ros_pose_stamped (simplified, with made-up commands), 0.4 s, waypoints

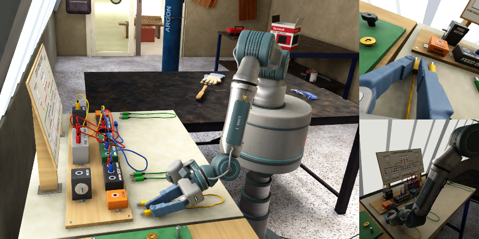R 556 541 19, 89 17 -43, 19 -98 1, 11. Base. Camera 630 1396 655, -15 -91 -38, -99 13 7
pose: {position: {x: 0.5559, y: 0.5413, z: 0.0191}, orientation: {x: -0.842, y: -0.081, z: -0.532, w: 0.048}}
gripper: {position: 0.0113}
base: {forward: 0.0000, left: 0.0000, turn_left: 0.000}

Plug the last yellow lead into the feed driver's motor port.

pose: {position: {x: 0.5573, y: 0.5388, z: 0.0503}, orientation: {x: -0.847, y: 0.008, z: -0.526, w: 0.079}}
gripper: {position: 0.0000}
base: {forward: 0.0007, left: 0.0009, turn_left: 0.000}
